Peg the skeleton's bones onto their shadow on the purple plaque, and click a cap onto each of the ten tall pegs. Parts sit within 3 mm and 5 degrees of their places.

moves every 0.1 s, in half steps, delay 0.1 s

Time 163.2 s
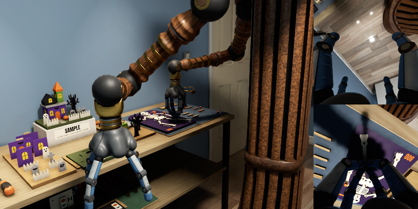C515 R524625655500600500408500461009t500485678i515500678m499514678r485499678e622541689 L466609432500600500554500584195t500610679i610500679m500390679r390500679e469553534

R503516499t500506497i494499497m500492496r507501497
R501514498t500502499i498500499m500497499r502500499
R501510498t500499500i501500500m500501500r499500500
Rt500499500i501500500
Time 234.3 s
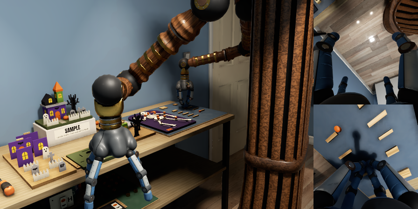C515 R545631726500600500421500561002t500490681i513501681m500512681r487500681e639534689 L466609432500600500554500584195t500610679i610500679m500390679r390500679e469553534

Rt500507496i491499495m500491495r509500495
R495498496
R491498497t500509496i488499494m500488494r512500494
R491498495t500510495i487499493m500487493r513500493
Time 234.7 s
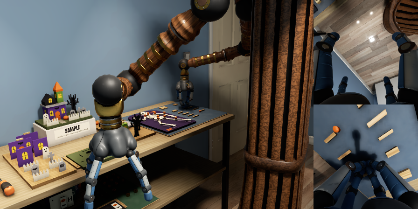C515 R544632726500600500421500561000t500491680i512501680m500511680r488500680e638534690 L466609432500600500554500584195t500610679i610500679m500390679r390500679e469553534

R493498495
Rt500504496i492499494m500493494r508499494
Rt500492500i502499497m500503497r498499497
Rt500489500i509499499m500510499r491500499
